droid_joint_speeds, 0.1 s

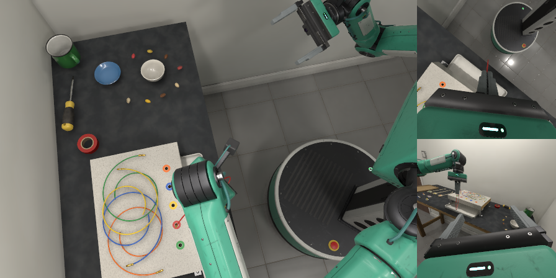R joints 28 23 -21 135 -116 57 -26, 486 -20 1074, 40 91 -7, 87 -36 34, 110. L joints 61 76 -44 117 -72 101 -63, 447 370 993, -9 -29 -95, -96 27 1, 1. Torso joints 560. Camera 391 508 1746, 17 -27 -95, -84 -54 0

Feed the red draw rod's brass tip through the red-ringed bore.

[0.00, 0.00, 0.00, 0.00, 0.00, 0.00, 0.00, 0.00, -0.07, 0.01, -0.03, 0.03, -0.05, -0.09, -0.01, 1.00, 0.000]
